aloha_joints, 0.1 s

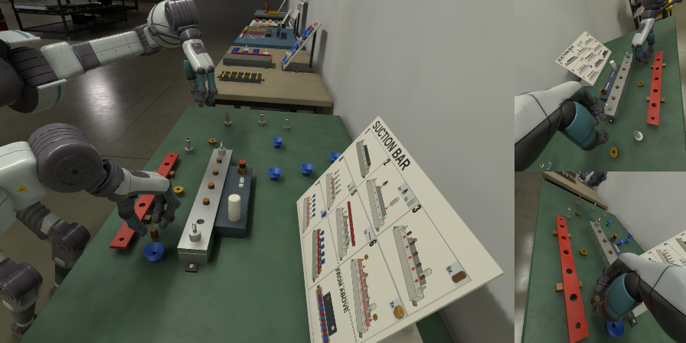R joints 122 48 -79 109 93 -61 -6, 718 -68 45, 0 0 -100, 40 91 0, 21, tips 21 38 153, 33 78 155, 9 79 155. L joints 151 82 -92 122 97 -71 12, 623 350 184, 0 1 -100, -87 50 0, 19, tips 22 -38 153, 34 -78 155, 9 -78 155. Torso joints 272. Base. Camera 1069 -444 497, -25 80 -54, 94 33 5
[2.635, 1.425, -1.611, 2.122, 1.686, -1.232, 0.215, 0.16, 0.022, -0.038, 0.153, 0.034, -0.078, 0.155, 0.009, -0.078, 0.155, 2.126, 0.843, -1.384, 1.907, 1.626, -1.067, -0.109, 0.17, 0.021, 0.038, 0.153, 0.033, 0.078, 0.155, 0.009, 0.079, 0.155, 0.272, 0.000, 0.000, 0.000]

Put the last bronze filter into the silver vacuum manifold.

[2.636, 1.425, -1.611, 2.123, 1.686, -1.232, 0.215, 0.16, 0.022, -0.038, 0.153, 0.034, -0.078, 0.155, 0.009, -0.079, 0.155, 2.109, 0.845, -1.388, 1.911, 1.609, -1.053, -0.110, 0.10, 0.021, 0.042, 0.153, 0.033, 0.072, 0.155, 0.009, 0.073, 0.155, 0.272, 0.000, 0.000, 0.000]
